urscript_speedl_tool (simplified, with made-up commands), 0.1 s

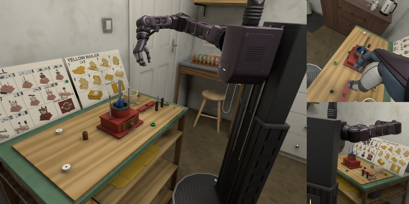R -26 224 936, 39 92 -2, -58 23 -78, 30, tips 12 18 105, 20 60 106, 5 60 105, -8 33 56, -18 33 50. Base. Camera 523, 2 43 90, 100 -5 0

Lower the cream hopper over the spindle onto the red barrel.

speedl(in_tool([0.000, 0.000, 0.000, 0.00, 0.00, 0.00]), a=5)
rq_move(161)
set_thumb([0.000, 0.000, 0.000])
set_index([0.000, 0.010, 0.000])
set_middle([0.000, 0.000, 0.000])
set_ring([0.000, 0.000, 0.000])
set_little([0.000, 0.000, 0.000])
set_base([0.000, 0.000, 0.00])
